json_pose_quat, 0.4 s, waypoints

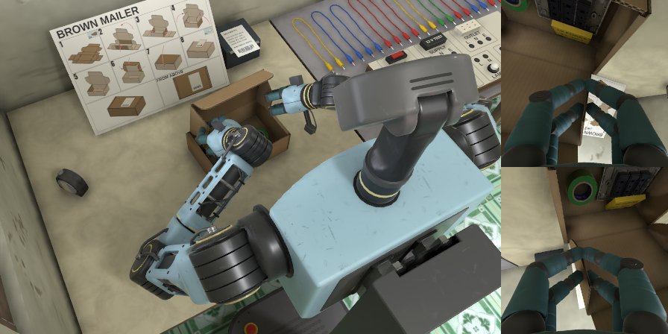R 489 -104 154, 66 31 -69, -18 95 26, 0, tips 18 -7 128, 19 5 127, -19 6 129, -19 -8 129. L 473 79 153, 74 8 -67, -28 94 -19, 0, tips 18 7 131, 19 -6 131, -19 -7 130, -19 9 131. Base. Camera -136 338 1098, 43 -27 -86, -48 -88 3
{"right": {"position": [0.489, -0.104, 0.154], "rotation": [0.366, -0.034, 0.917, 0.154], "gripper": 0.000, "thumb": [0.018, -0.007, 0.128], "index": [0.019, 0.005, 0.127], "middle": [-0.019, 0.006, 0.129], "ring": [-0.019, -0.008, 0.129]}, "left": {"position": [0.473, 0.079, 0.153], "rotation": [0.404, -0.168, 0.899, -0.030], "gripper": 0.000, "thumb": [0.018, 0.007, 0.131], "index": [0.019, -0.006, 0.131], "middle": [-0.019, -0.007, 0.130], "ring": [-0.019, 0.009, 0.131]}, "base": [0.000, 0.000, 0.000]}

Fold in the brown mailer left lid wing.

{"right": {"position": [0.470, -0.106, 0.130], "rotation": [0.496, -0.061, 0.852, 0.158], "thumb": [0.018, -0.009, 0.129], "index": [0.019, 0.007, 0.128], "middle": [-0.019, 0.003, 0.128], "ring": [-0.019, -0.004, 0.128]}, "left": {"position": [0.454, 0.079, 0.128], "rotation": [0.532, -0.134, 0.835, -0.055], "thumb": [0.018, 0.004, 0.130], "index": [0.019, -0.003, 0.129], "middle": [-0.019, -0.004, 0.129], "ring": [-0.019, 0.003, 0.129]}}
